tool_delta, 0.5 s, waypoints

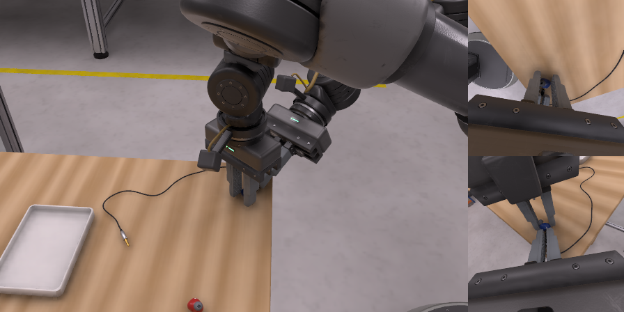R 42 517 570, -62 48 -62, -70 3 72, 5. L 14 522 541, 2 100 3, -72 -1 70, 20. Camera 535, 0 64 77, 100 0 0

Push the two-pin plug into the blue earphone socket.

R502500504500500500495 L501500504501500500480
